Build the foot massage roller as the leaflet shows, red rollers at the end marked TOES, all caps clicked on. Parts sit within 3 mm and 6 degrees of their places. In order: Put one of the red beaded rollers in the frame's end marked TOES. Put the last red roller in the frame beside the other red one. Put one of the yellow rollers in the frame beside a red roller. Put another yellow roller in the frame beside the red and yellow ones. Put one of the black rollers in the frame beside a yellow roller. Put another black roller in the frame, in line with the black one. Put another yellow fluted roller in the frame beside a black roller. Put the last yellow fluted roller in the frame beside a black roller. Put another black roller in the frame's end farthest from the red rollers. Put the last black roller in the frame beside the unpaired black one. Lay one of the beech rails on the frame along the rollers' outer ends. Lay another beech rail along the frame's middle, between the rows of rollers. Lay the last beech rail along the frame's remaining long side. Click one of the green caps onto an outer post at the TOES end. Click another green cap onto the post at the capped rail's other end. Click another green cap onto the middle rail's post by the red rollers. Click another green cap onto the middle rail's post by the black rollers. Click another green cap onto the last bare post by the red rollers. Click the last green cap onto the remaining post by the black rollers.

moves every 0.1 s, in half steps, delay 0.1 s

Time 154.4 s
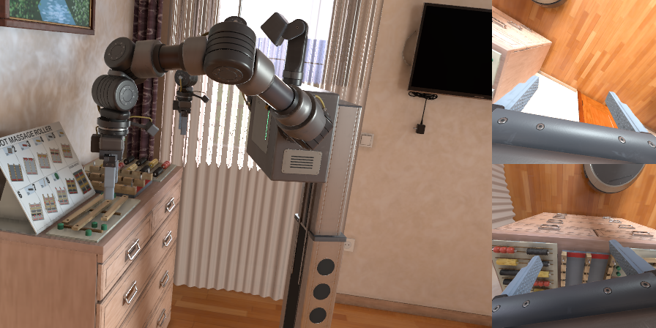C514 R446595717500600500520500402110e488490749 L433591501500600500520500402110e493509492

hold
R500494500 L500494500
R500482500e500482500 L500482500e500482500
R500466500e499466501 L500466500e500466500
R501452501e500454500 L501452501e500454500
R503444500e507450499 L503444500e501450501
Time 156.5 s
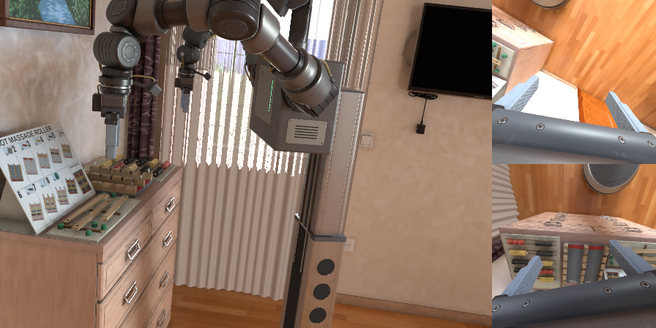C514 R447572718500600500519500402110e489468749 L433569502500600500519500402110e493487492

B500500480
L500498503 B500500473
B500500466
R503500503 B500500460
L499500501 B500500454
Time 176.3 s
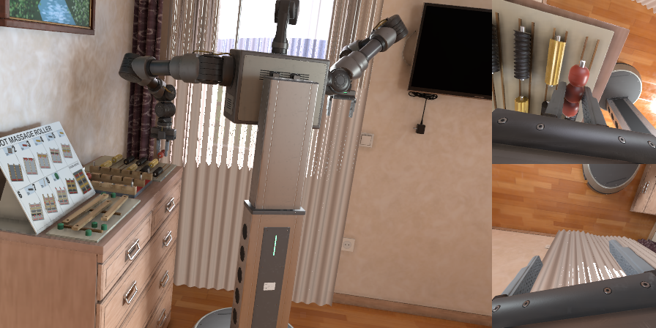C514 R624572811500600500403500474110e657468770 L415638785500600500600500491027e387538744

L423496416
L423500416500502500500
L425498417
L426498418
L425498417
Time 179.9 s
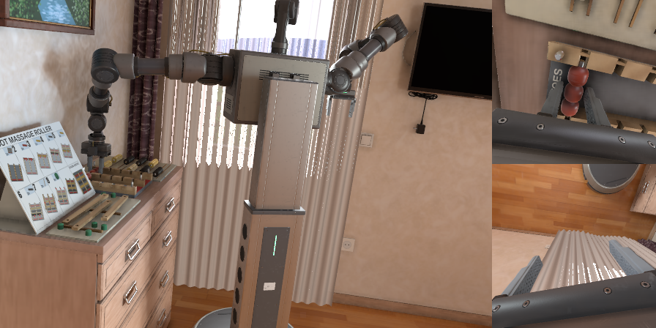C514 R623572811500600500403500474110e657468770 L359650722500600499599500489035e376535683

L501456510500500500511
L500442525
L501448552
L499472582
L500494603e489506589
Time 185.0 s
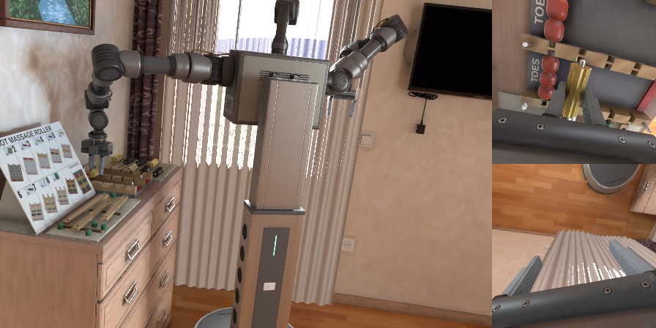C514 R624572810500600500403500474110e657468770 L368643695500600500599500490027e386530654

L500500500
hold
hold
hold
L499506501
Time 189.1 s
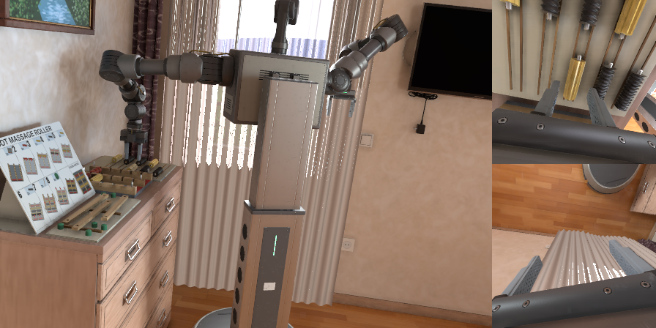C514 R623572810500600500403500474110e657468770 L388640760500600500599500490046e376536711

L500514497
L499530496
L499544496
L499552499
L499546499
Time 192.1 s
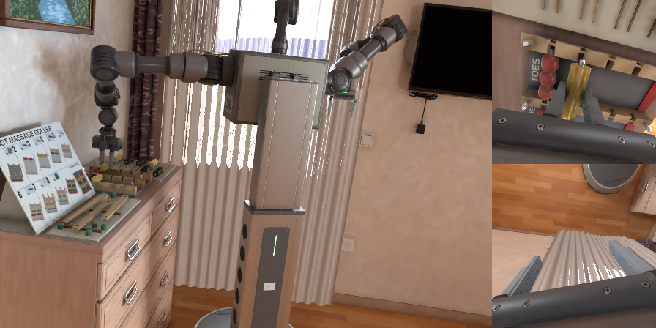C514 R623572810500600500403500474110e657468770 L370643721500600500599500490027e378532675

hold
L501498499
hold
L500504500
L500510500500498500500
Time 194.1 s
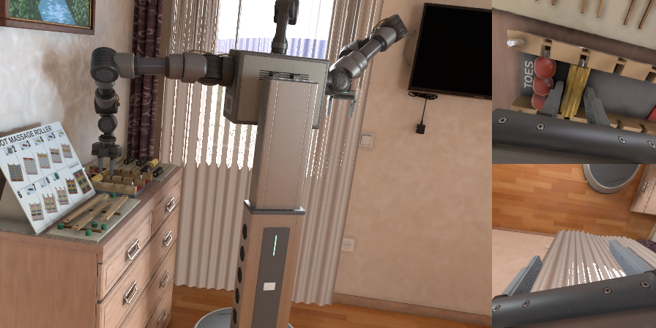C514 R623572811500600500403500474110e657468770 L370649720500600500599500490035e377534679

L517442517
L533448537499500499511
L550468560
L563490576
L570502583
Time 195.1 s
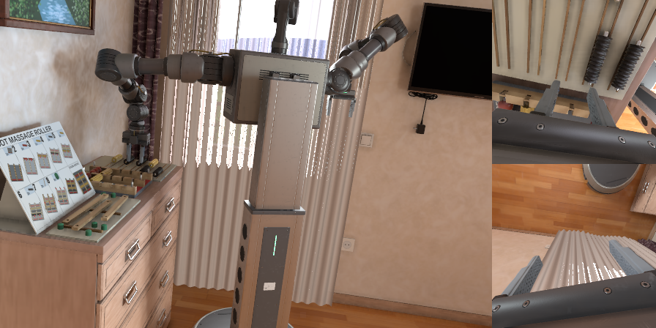C514 R623572810500600500403500474110e657468770 L395639750500600500600500491046e375535701

L540504547
L525502529
hold
hold
hold
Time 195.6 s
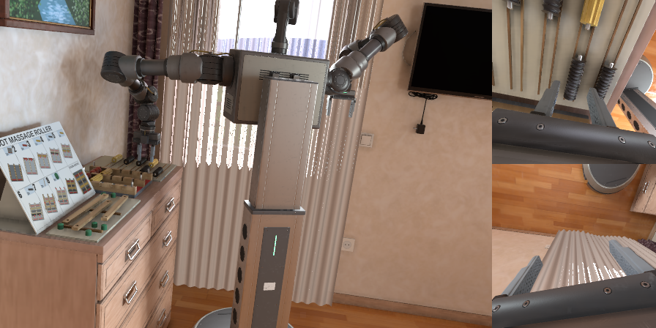C514 R623572811500600500403500474110e657468770 L403640758500600500600500491046e377537715

L500500500
L501504501
L500516500
L501530499
L500544497
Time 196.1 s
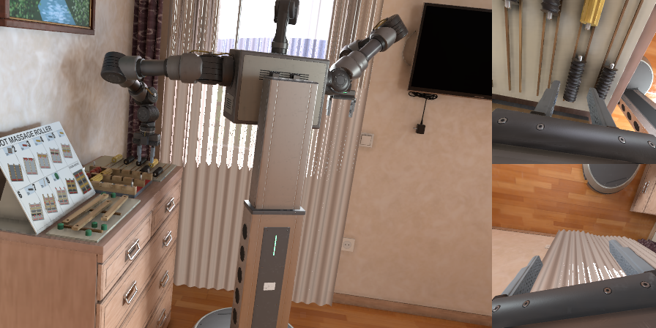C514 R623572811500600500403500474110e658468770 L403642758500600500600500491046e377538715

L501552499
L499546499
L500534500
L500516500500500500500
L501506499
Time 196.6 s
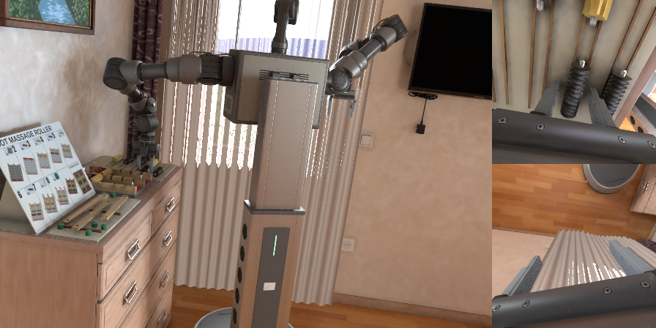C514 R623572811500600500403500474110e658468770 L403653758500600500600500491046e378543718

hold
L500500497500500500460
L500498500500500500460
L500498500500500500460
L500500500500500500460
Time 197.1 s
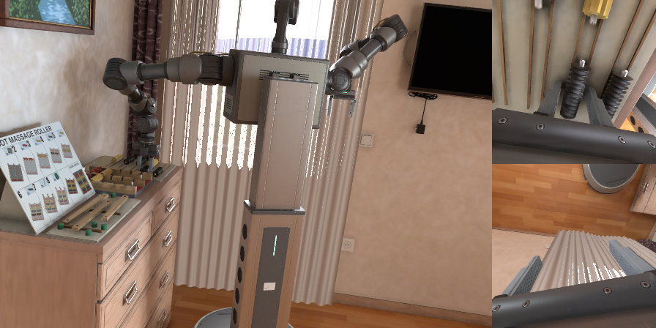C514 R623572810500600500403500474110e658468770 L403653758500600500600500490028e378544718

hold
hold
L500498500
L500482500
L499462499
L496438490e490464476
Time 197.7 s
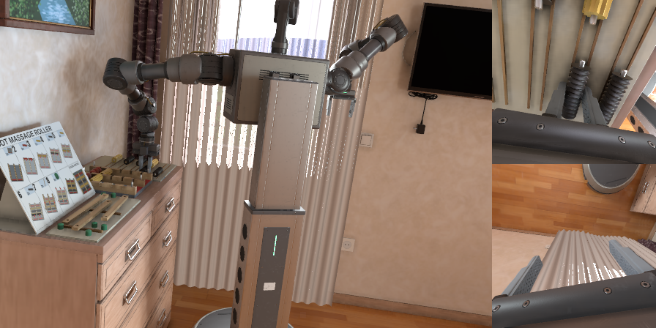C514 R623572811500600500403500474110e658468770 L403652758500600500600500490027e378543718

L490428473e488460456
L478440443e485466422
L467466415e489478397
L462486398
L459496395
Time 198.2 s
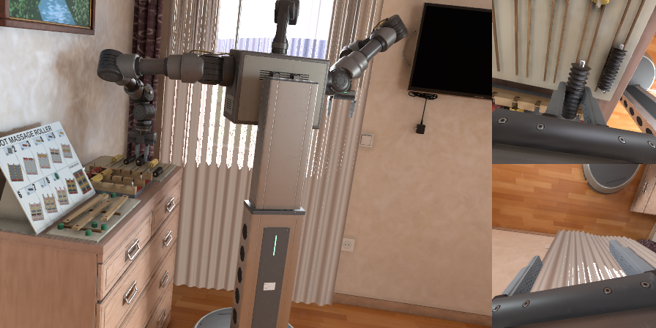C514 R624572811500600500403500474110e657468770 L399638748500600500600500490027e375535702

L460500396500502500500
L462500398
L462498398
L460498396
L460498399e538486399
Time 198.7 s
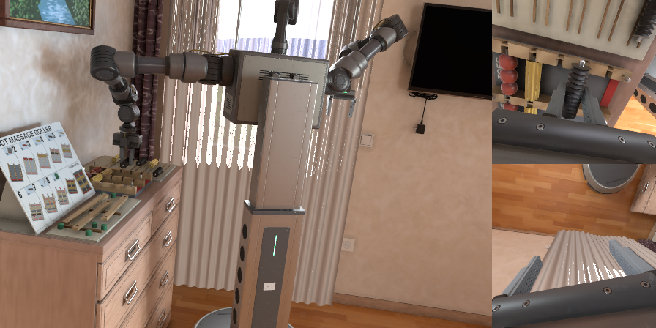C514 R623572811500600500403500474110e657468770 L389637721500600500599500489027e378532672

L460502399e539488406
L466506410e534490425
L471514425499500501500e525490451
L481524452e510498479
L489530474e500504497
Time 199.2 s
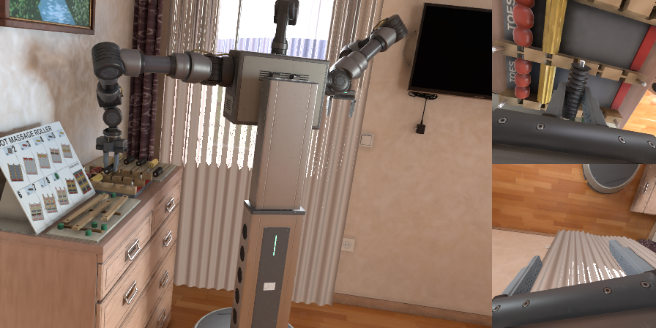C514 R623572810500600500403500474110e657468770 L380639697500600500599500490027e387528651

L496522490
hold
hold
hold
hold
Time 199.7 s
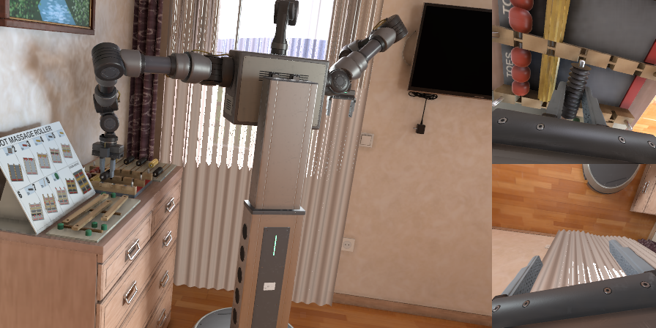C514 R623572811500600500403500474110e657468770 L379643694500600500599500490027e387529651

hold
L500506503500502500500
L500512503
L500520503
L500524500
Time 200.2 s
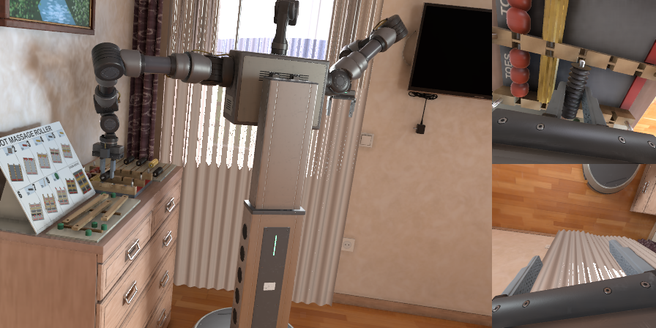C514 R623572810500600500403500474110e657468770 L379645694500600500599500489027e386530653

L500526500e487500527
L501526501e485498528
L501516501e491500520
hold
hold
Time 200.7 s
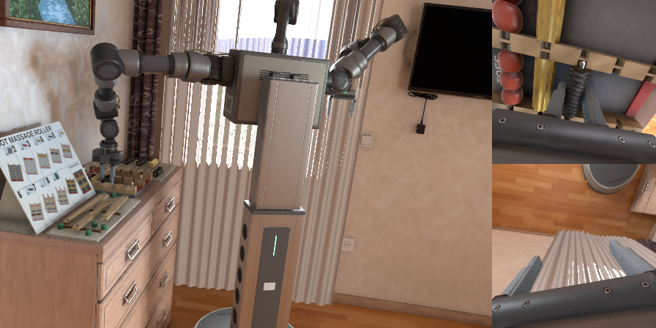C514 R623572811500600500403500474110e657468770 L379649694500600499599500489027e384530657

hold
hold
L499502501
L499504501499500499500
L499504501497500500500e490496518
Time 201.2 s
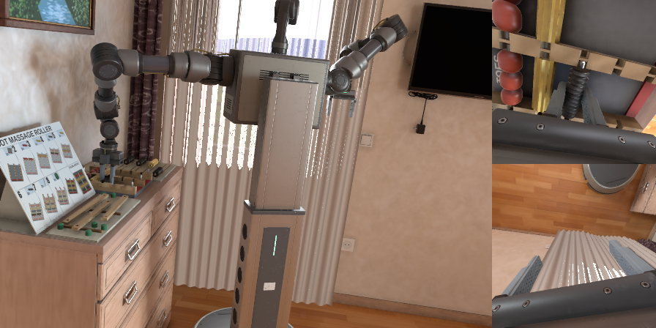C514 R623572810500600500403500474110e657468770 L379650694500600499599500489026e384530658

L499504501497500500500e488494520
L499502501497500500500
L499502501
L500502500499500501500
L500502500497500500500
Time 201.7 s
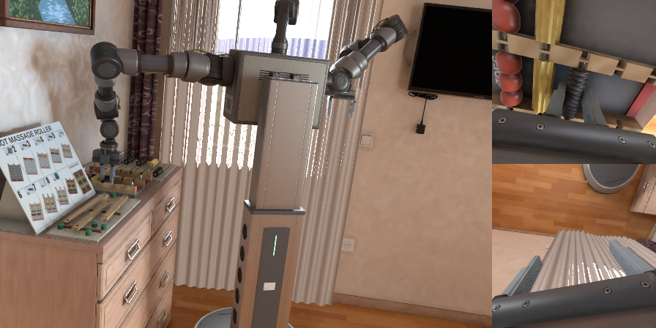C514 R623572811500600500403500474110e657468770 L379650694500600496599499489026e382529661

L500502500497502500500
hold
hold
L500502500500500500510
L500502500500500500509
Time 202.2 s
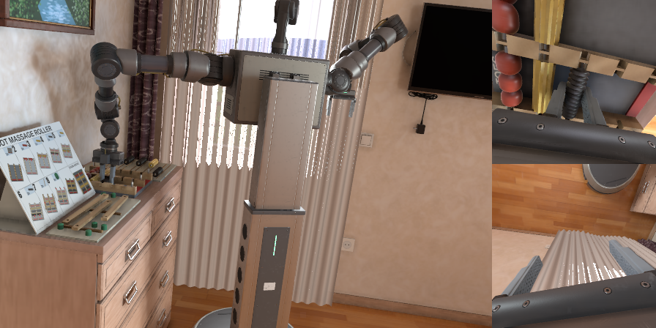C514 R623572810500600500403500474110e657468770 L379650694500600494599500488026e382529662

hold
L500500500
L500496500
L500482500
L501464501500500500511
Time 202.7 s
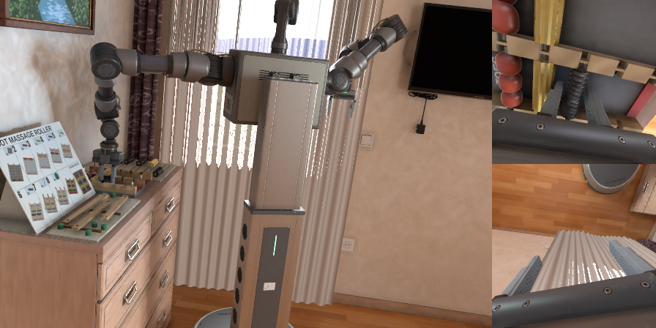C514 R623572811500600500403500474110e657468770 L379650694500600494599500488035e382529662

L507446516
L517438534503498500500
L529454564
L540476587
L545492601501500499500
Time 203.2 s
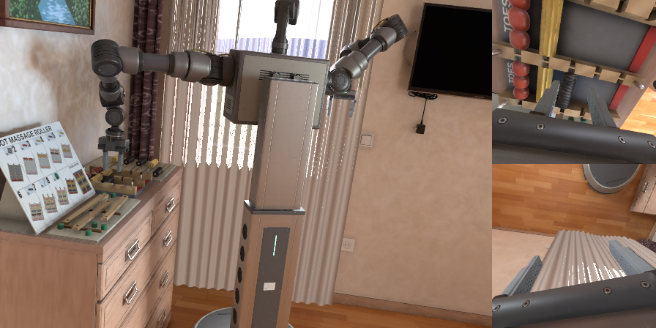C514 R624572810500600500403500474110e657468770 L383638703500600496599500489046e383527658

L547498602
L550502597501500499500
L555502594503500500500
L560502590504500499500
L562502590
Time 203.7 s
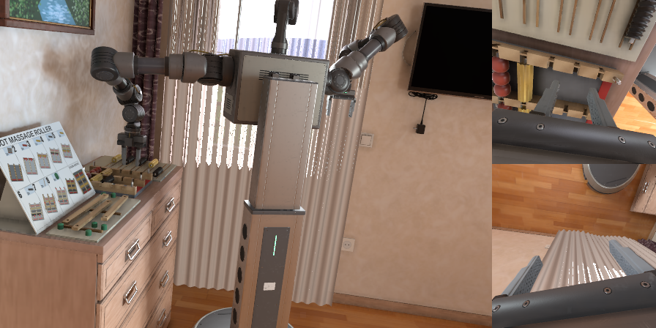C514 R623572811500600500403500474110e657468770 L396638728500600497599500489046e376533680

L565506590503500500500e493520610
L567506589503498500500
L564506583503498500500
L563506576
L550504557503500500500
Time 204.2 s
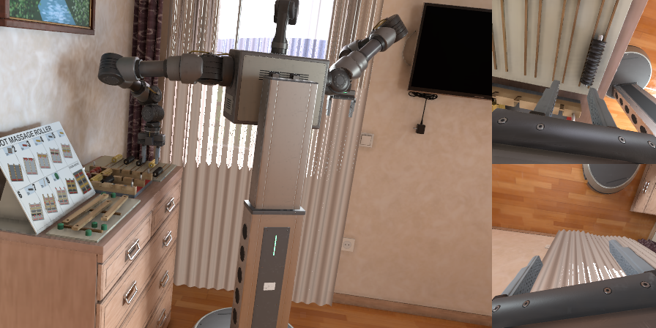C514 R623572811500600500403500474110e657468770 L412639750500600500600500490046e376539708

L536502540
L518502519501500499500
hold
hold
hold
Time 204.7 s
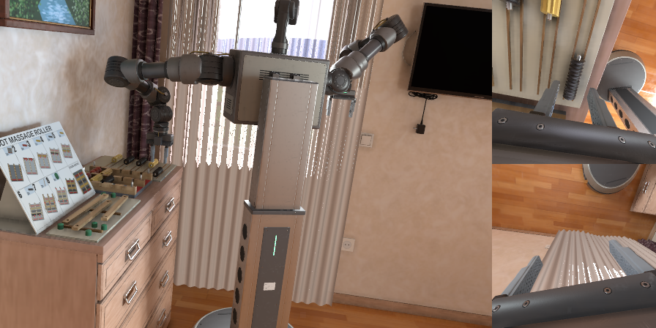C514 R623572810500600500403500474110e657468770 L418640757501600501600499490046e378542720

hold
L500514500
L499532499
L499550499499500501500
L499556499e508524517
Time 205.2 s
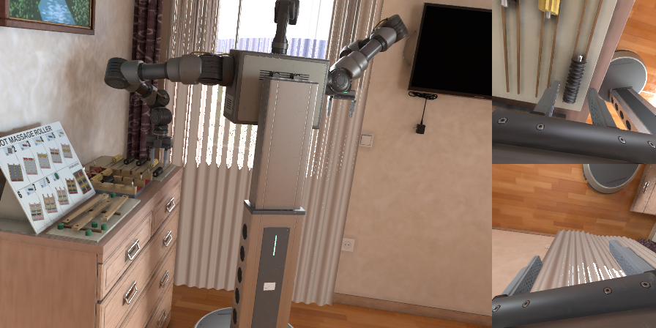C514 R624572811500600500403500474110e657468770 L418644757501600501600499490046e378543720

L499548499
L499532499
L500516497
L501506499
hold
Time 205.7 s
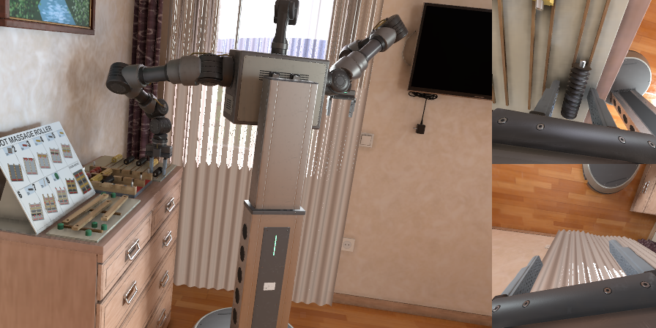C514 R623572811500600500403500474110e657468770 L418653757500600500600500490046e380548723

L500500500500500500460
L500500500500500500460
L500500500500500500460
L500500500500500500472
L500496500
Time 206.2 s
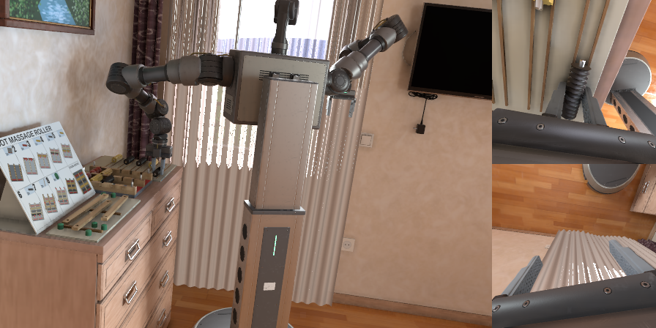C514 R623572811500600500403500474110e657468770 L418653757500600500600500490027e380548723

L500480500
L499458499
L487436487
L472426471
L448442447
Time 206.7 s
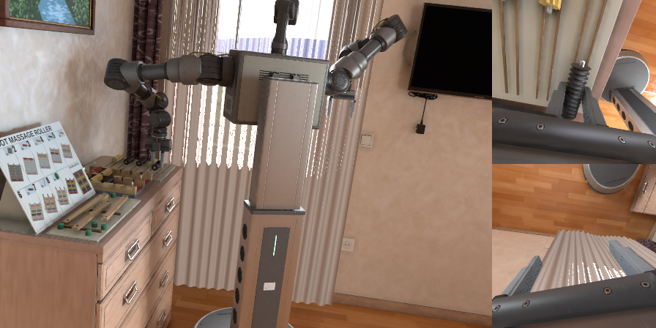C514 R623572811500600500403500474110e657468770 L416643755500600500600500490027e378544720

L429470427
L416490417500502500500
L416498417
L416500417
L419500417
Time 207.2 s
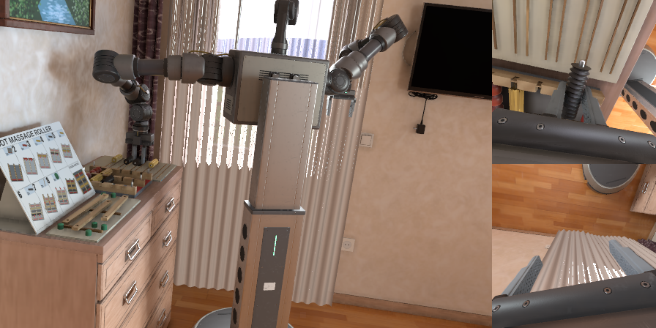C514 R623572810500600500403500474110e657468770 L398638736500600500599500489027e375536692

L426504424
L436510434
L454524456
L475532477
L492526491
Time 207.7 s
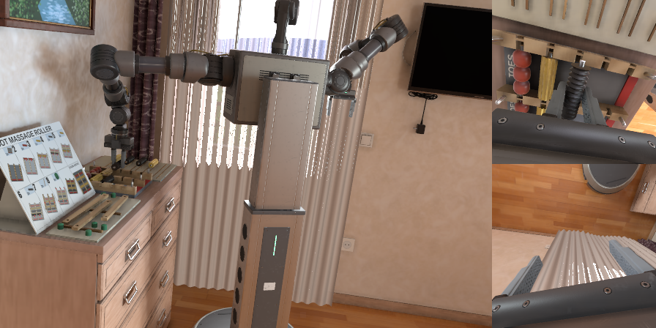C514 R623572810500600500403500474110e657468770 L382642720501600500599499489027e378532674

hold
L500500500
hold
hold
L501506499
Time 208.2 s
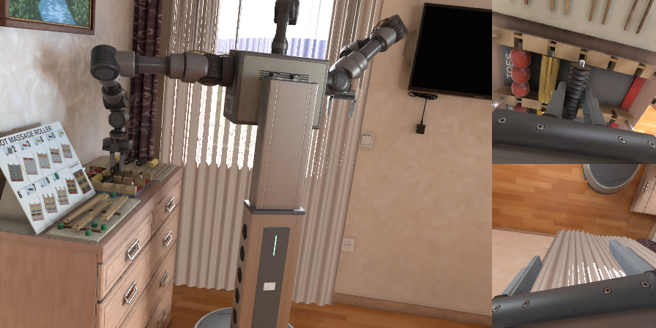C514 R623572810500600500403500474110e657468770 L381643719500600500599500489027e378532674

L503512500500502500500
L503518500
L501522499
L499526499
L500524500
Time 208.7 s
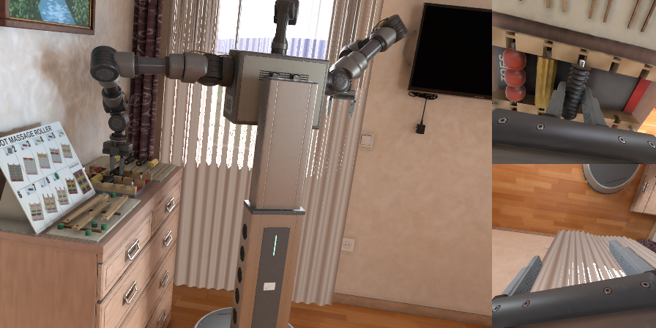C514 R623572811500600500403500474110e657468770 L382648719500600500599500488027e377533677

L500514500
hold
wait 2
L500500500500500500510
L500500500500500500508
hold
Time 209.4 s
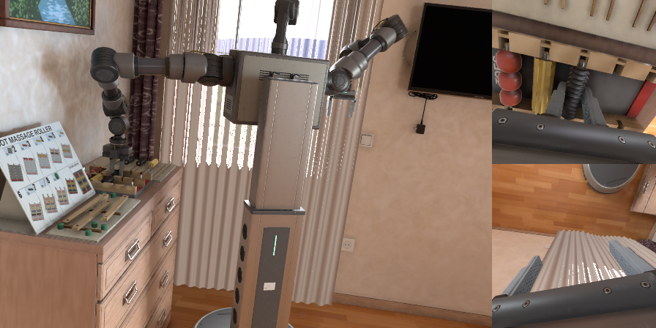C514 R623572810500600500403500474110e657468770 L381650719500600500599500488027e377534678

hold
hold
hold
hold
hold
L500490500
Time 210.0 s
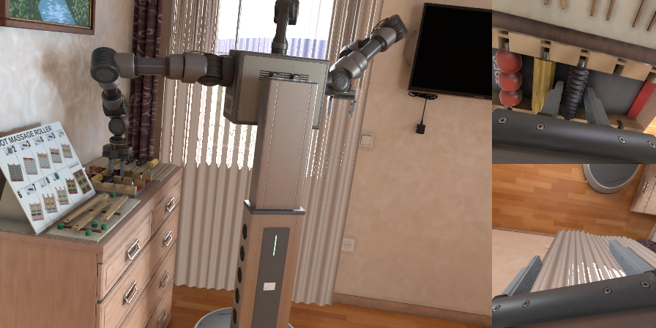C514 R623572810500600500403500474110e657468770 L382650719500600500599500488035e377534678

L500472500
L504454510
L511440528
L520448558500500500511
L530470585
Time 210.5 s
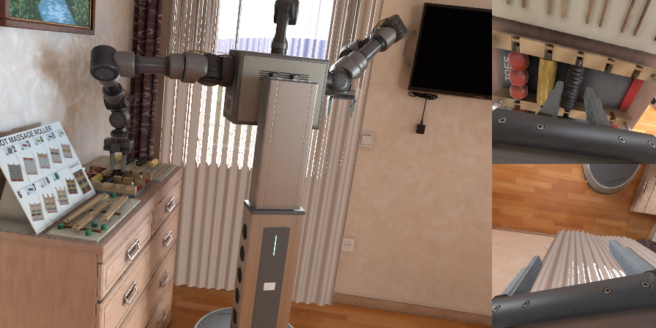C514 R623572810500600500403500474110e657468770 L382642722500600501599500488035e378532675

L534492604e483520597
L537502609497498500500e489520614
L535504608e494514617
L537506604
L537504604
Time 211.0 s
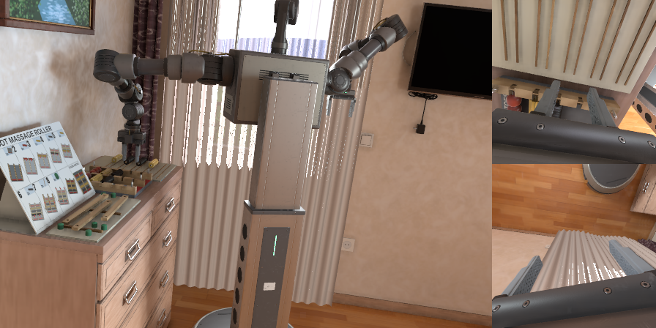C514 R623572811500600500403500474110e657468770 L392639749500600500599500489046e375536703

L540504604
L537504604
L537504607
L535504605
L534504601501498501500
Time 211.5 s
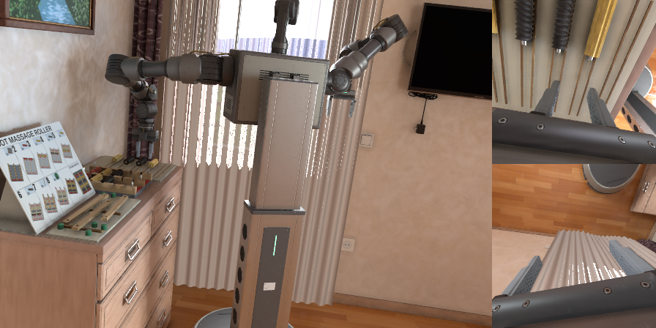C514 R623572811500600500403500474110e657468770 L401640776500600499599500489046e381541730

L530502585
L523502564e529502558
L515500538e519498537
hold
hold
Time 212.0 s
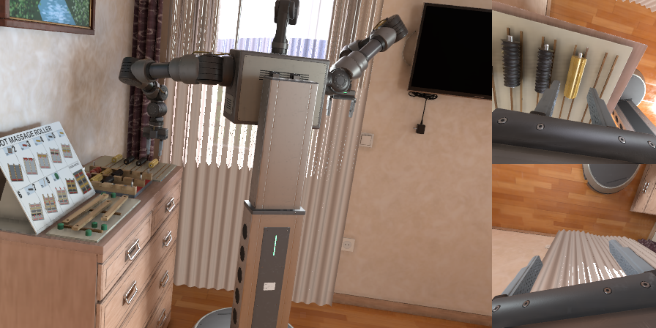C514 R624572811500600500403500474110e657468770 L407640793500600500600500490046e387542744

L499500499
hold
L500502500
L499514499
L497530497
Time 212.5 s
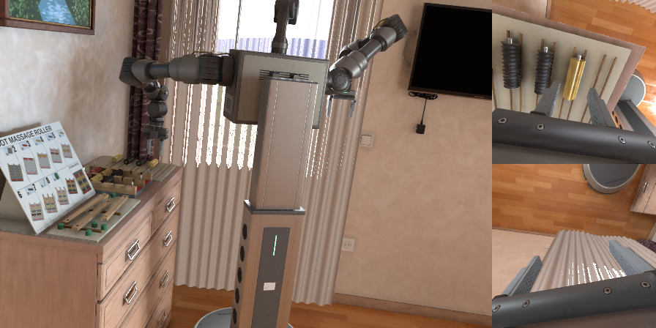C514 R623572811500600500403500474110e658468770 L407641793500600500600500490046e388542744

L497546497
L499552499501500499500
L499546499
L500532500
L500516500500500500500
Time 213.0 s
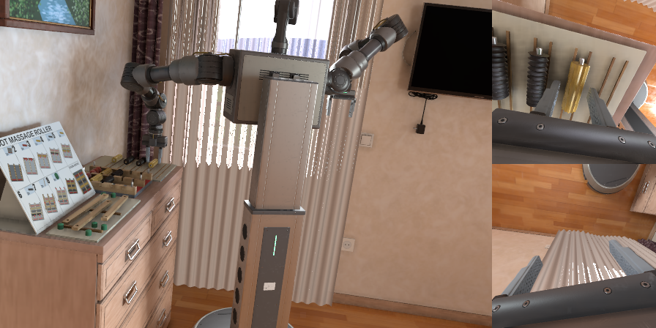C514 R623572811500600500403500474110e658468770 L406651793500600500600500490046e389548745

hold
L500500500
L500500500500500500460
L500500500500500500460
L500500500500500500460
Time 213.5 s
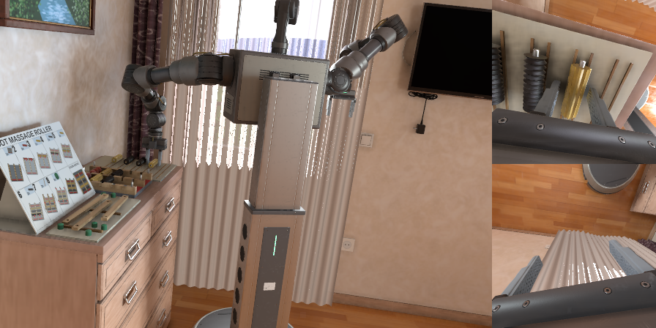C514 R623572810500600500403500474110e658468770 L406653793500600500600500490046e390549745

L501500499500500500460
hold
hold
L500496500
L500482500
L499462499
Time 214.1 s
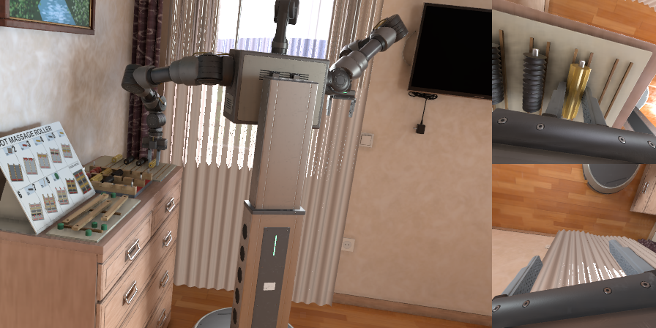C514 R623572811500600500403500474110e658468770 L407653793500600500600500490027e389548745

L497440489
L496428473
L489440440
L486464411
L482486395
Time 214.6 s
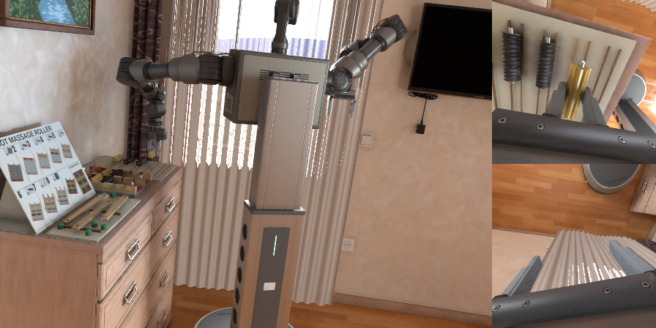C514 R624572811500600500403500474110e657468770 L405638785500600500600500490027e382540733

L482496392e467486406
L480500391499502499500e473488403
L483500391e477486399
L483500391
L483500391
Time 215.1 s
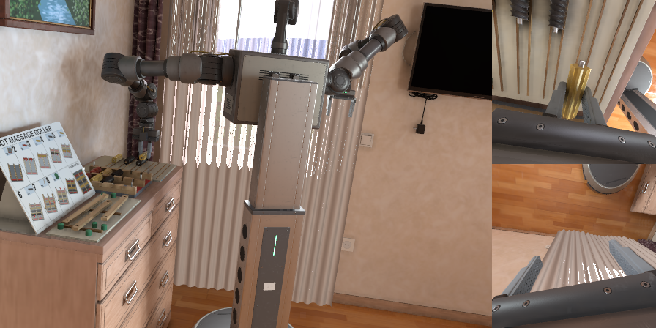C514 R623572811500600500403500474110e657468770 L401637760500600500599500490027e376538713

L482500392500500500500
L480500391
L482500392
L482500392
L482500392
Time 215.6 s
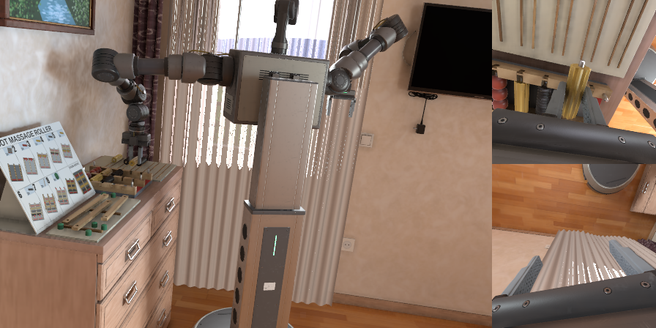C514 R623572810500600500403500474110e657468770 L396637732500600500599500489027e376534685

L482500392
Re500500500 L482498392e534474397
L483500394e538476402
L484506406e536480420
L487514423
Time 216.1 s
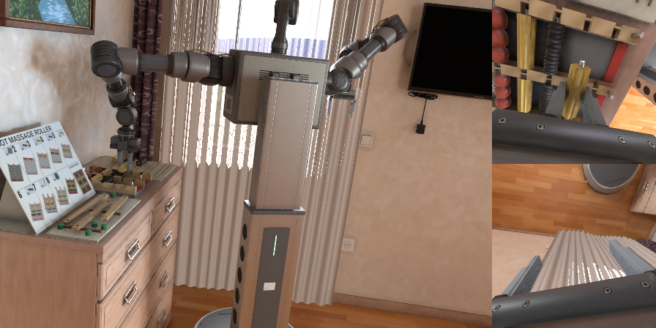C514 R623572810500600500403500474110e657468770 L391638702500600500599500489027e385526654

L491524450
L495530474
L497522491
hold
L500500500
